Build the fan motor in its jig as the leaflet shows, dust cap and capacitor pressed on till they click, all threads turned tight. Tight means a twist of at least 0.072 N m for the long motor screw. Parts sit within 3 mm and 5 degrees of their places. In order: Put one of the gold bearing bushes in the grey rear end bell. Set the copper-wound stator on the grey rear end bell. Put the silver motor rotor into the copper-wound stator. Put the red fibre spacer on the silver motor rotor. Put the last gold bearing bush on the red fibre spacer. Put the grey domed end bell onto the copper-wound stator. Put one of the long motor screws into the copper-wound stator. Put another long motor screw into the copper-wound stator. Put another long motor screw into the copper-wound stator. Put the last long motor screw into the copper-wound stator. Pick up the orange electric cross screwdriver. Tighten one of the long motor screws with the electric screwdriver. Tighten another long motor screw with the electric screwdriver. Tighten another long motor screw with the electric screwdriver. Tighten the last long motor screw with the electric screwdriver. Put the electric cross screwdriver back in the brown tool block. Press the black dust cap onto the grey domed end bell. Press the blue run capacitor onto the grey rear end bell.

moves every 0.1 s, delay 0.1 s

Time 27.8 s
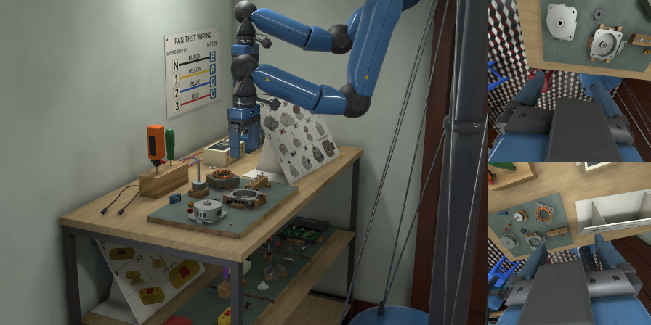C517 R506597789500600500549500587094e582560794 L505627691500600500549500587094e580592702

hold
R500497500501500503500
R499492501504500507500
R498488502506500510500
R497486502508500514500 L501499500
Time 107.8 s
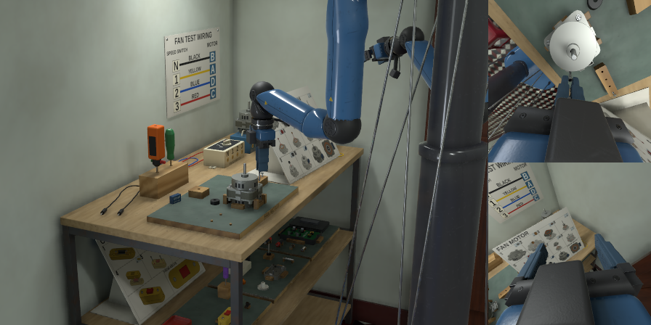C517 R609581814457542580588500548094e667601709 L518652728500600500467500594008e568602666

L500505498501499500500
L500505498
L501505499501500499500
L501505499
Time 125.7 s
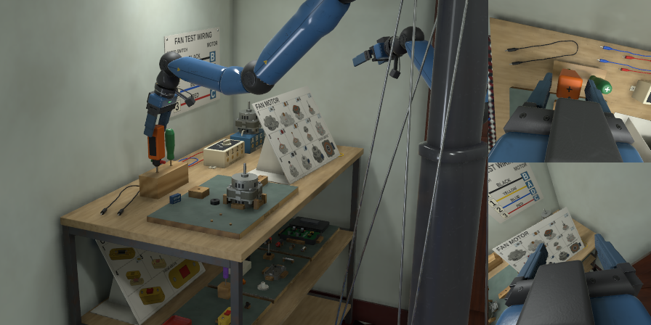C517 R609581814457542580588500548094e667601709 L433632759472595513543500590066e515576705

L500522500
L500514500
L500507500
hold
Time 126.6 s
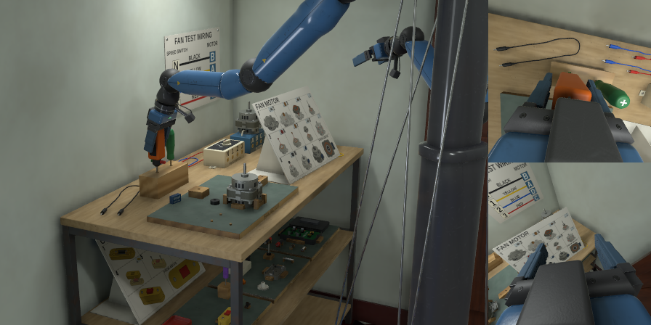C517 R609581814457542580588500548094e667601709 L433643759472595513543500590066e514575706

L500500500500500500460
L500500500500500500460
L500500500500500500490
L500500500500500500490
L500500500500500500490
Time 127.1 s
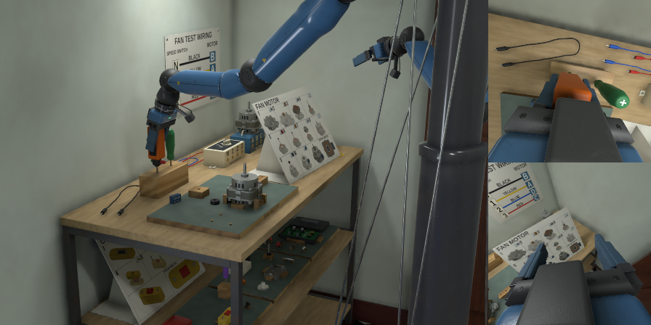C517 R609581814457542580588500548094e667601709 L433643759472595513543500590046e513575706

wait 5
L500490500
L500479500
L500471500
L500467500
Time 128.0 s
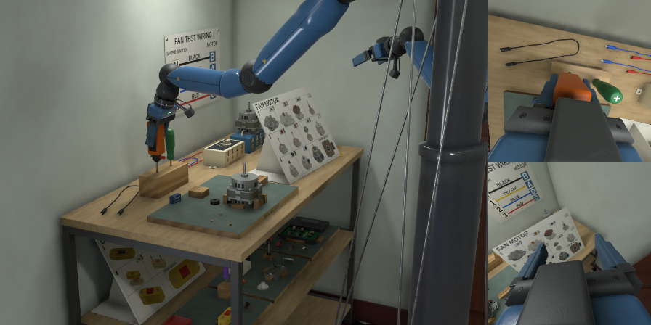C517 R608581814457542580588500548094e667601709 L432637759472595513543500590046e514576705

L500466499
L503468498
L517474494
L532481489
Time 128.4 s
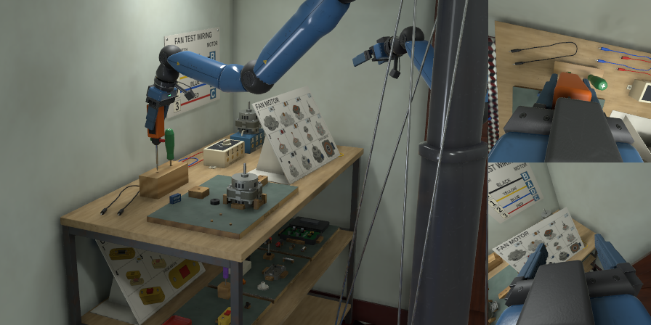C517 R609581814457542580588500548094e667601709 L434623759472595514543500590046e514576705

L542490485
L547496483
L549499482
L548499482
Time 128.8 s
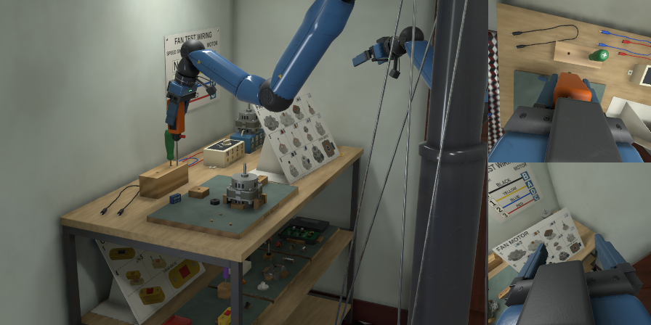C517 R609581814457542580588500548094e667601709 L452620752472595514543500590046e527587698

L547500482
L548501483
L548501483
L548500483
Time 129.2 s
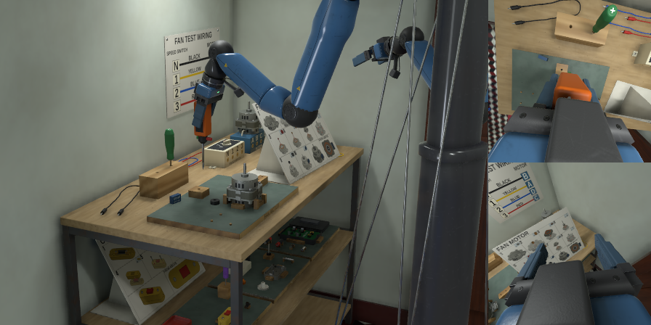C517 R609581814457542580588500548094e667601709 L474620744472595514543500590046e543596689

L548499482
L546499483
L536500487
L525500491
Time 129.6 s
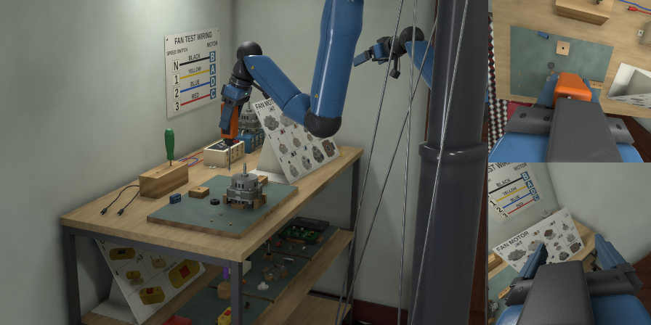C517 R609581814457542580588500548094e667601709 L494620737472595513543500590046e557601678

L513500495
hold
hold
hold
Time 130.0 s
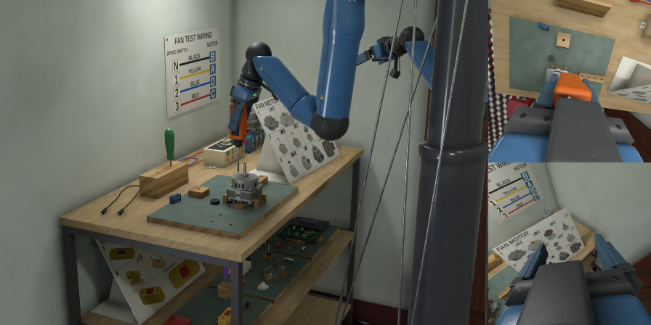C517 R609581814457542580588500548094e667601709 L498620735472595513543500590046e561601674

hold
hold
L502503498
L503507496
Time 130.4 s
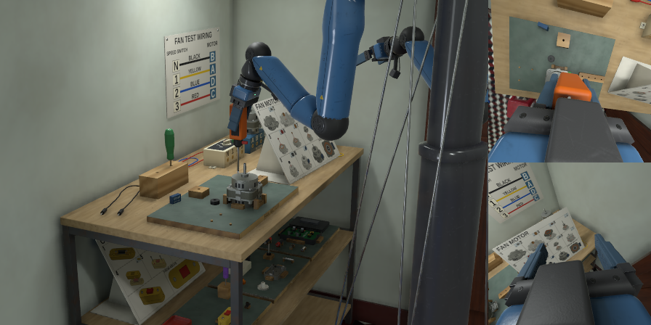C517 R609581814457542580588500548094e667601709 L498620735472595513543500590046e561601674

L503508497
L501507499
L501507500
L501507500
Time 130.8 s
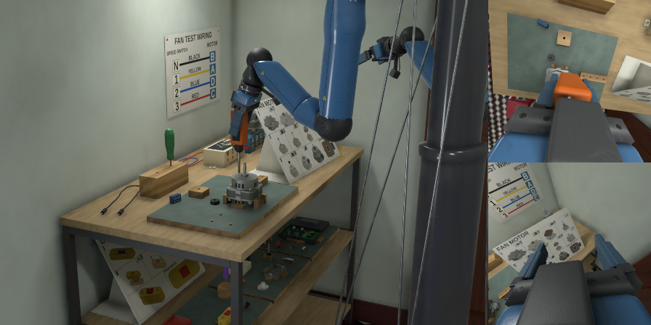C517 R609581814457542580588500548094e667601709 L499624734472595513543500590046e563601672

L500508500
L499512500
hold
hold
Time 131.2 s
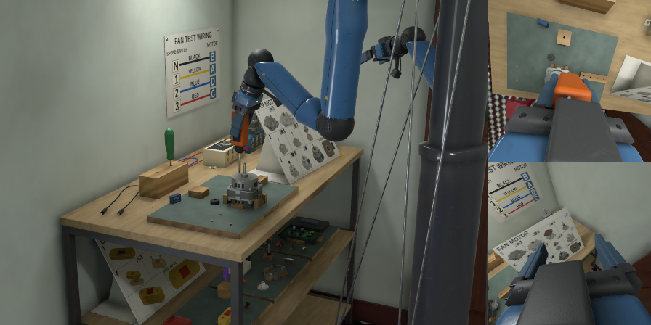C517 R610581813456542580588500548094e667600709 L500624734471595513543500590046e564601671

L498512501
hold
hold
L499512500
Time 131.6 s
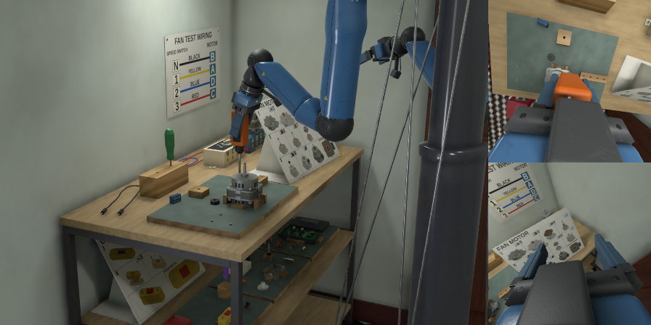C517 R609581814456542580588500548094e667601709 L500625734472595513543500590046e564601671

hold
hold
hold
hold
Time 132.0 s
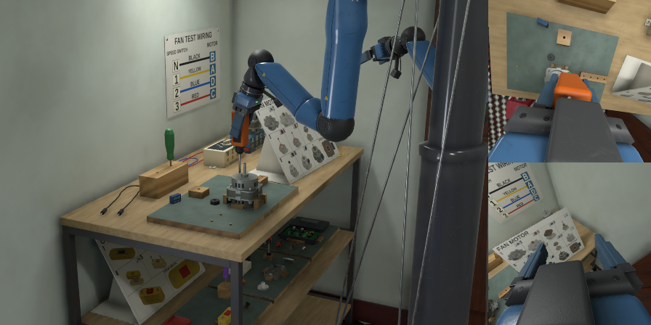C517 R609581814456542580588500548094e667601709 L500625734471595513543500590046e564602671

hold
hold
hold
hold
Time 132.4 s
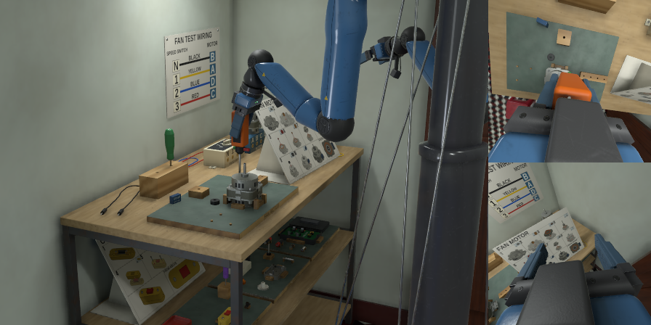C517 R609581814456542580588500548094e667601709 L500625734472595513543500590046e564602671

hold
hold
hold
hold
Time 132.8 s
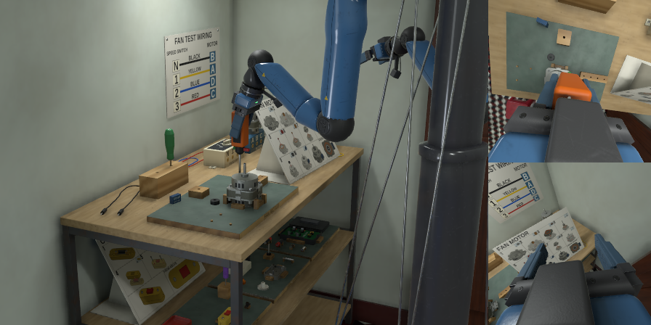C517 R609581814456542580588500548094e667601709 L500625734472595513543500590046e564602671

hold
hold
hold
hold
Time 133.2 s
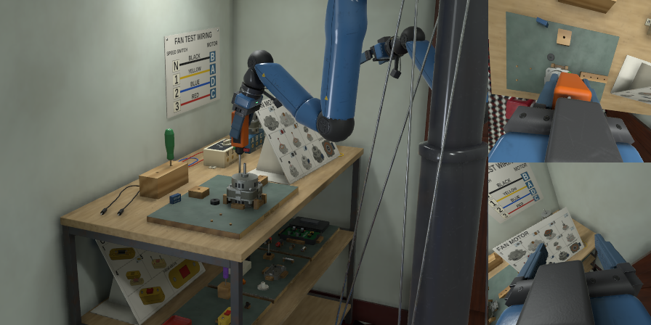C517 R609581814456542580588500548094e667601709 L500626734472595513543500590046e564602671

hold
hold
hold
hold
